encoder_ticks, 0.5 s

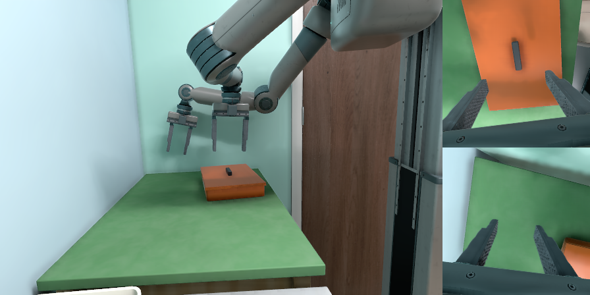R joints 33 19 -16 73 27 -88 81, 719 -314 128, 23 8 -97, -92 -31 -25, 64. L joints 58 -7 -91 86 54 -91 21, 458 -178 159, 7 2 -100, -95 -31 -7, 100. Torso joints 946. Base. Camera 310 741 313, 19 -97 -16, -98 -18 -4
2429,2266,1870,2884,2360,1047,2966,64,2704,1972,1009,3026,2658,1009,2289,100,946,0,0,2048

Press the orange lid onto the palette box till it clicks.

2428,2266,1870,2884,2360,1047,2966,64,2712,1976,1013,3047,2664,989,2300,100,946,0,0,2048
